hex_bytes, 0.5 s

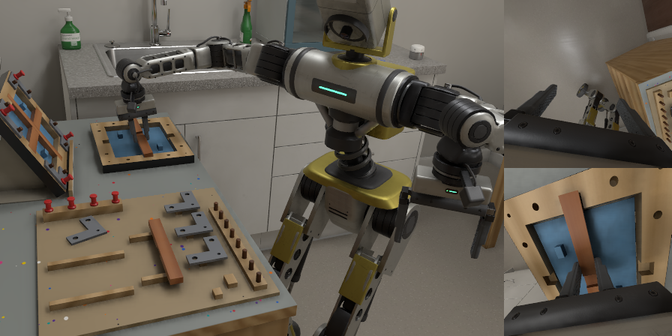R -302 626 1431, 10 99 7, -92 12 -36, 25. L 329 467 700, 0 100 0, -96 0 30, 110. Base. Camera 671, 2 45 89, 100 -6 0

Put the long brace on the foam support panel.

7EF82283973C86C7E6FF1800800800800800800000800800800
